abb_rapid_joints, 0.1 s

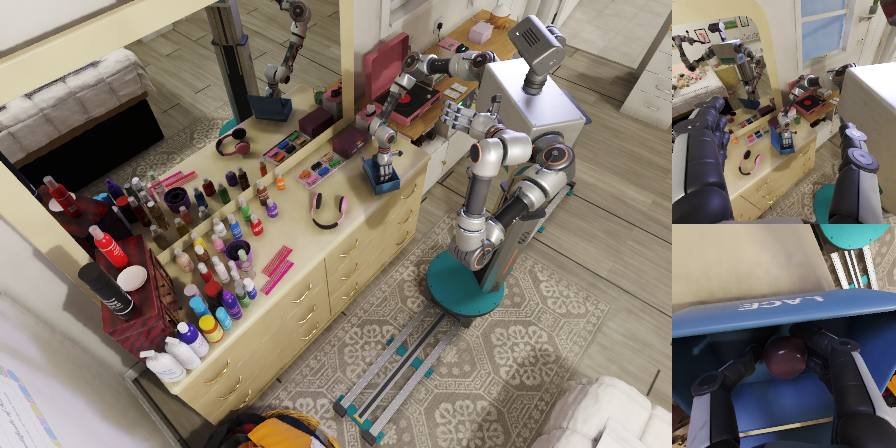R joints 47 59 -98 81 -104 39 112, 411 -387 33, 4 11 -99, -10 99 10, 51, tips 0 -34 145, 23 14 146, 0 34 146, -23 31 146. L joints 65 27 -1 124 -69 89 -96, 329 125 805, 5 -97 -24, -98 1 -21, 126, tips 0 76 145, 23 -74 147, 0 -74 147, -23 -74 147. Torso joints 924. Base. Camera 876 1039 1616, -9 -59 -80, -98 20 -4
T_ROB_R: MoveAbsJ [47.3,58.9,-97.6,81.0,-104.1,38.7,112.2], vmax, fine, tool0;
T_ROB_R: g_MoveTo 50.7;
T_ROB_R: Set_thumb [0.0,-34.3,144.9];
T_ROB_R: Set_index [23.0,14.4,146.2];
T_ROB_R: Set_middle [0.0,34.1,146.4];
T_ROB_R: Set_ring [-23.0,31.5,146.4];
T_ROB_L: MoveAbsJ [65.2,26.7,-1.1,123.7,-69.0,89.0,-96.1], vmax, fine, tool0;
T_ROB_L: g_MoveTo 126.1;
T_ROB_L: Set_thumb [0.0,75.7,144.9];
T_ROB_L: Set_index [23.0,-74.1,146.5];
T_ROB_L: Set_middle [0.0,-74.1,146.5];
T_ROB_L: Set_ring [-23.0,-74.1,146.5];
Set_torso [924.3];
Set_base [0.0,0.0,0.0];

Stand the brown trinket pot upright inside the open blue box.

T_ROB_R: MoveAbsJ [47.3,58.8,-97.6,81.1,-104.3,38.8,112.4], vmax, fine, tool0;
T_ROB_R: g_MoveTo 68.0;
T_ROB_R: Set_thumb [0.0,-46.3,144.9];
T_ROB_R: Set_index [23.0,30.4,146.2];
T_ROB_R: Set_middle [0.0,45.1,146.4];
T_ROB_R: Set_ring [-23.0,44.5,146.4];
Set_base [0.1,0.1,0.0];
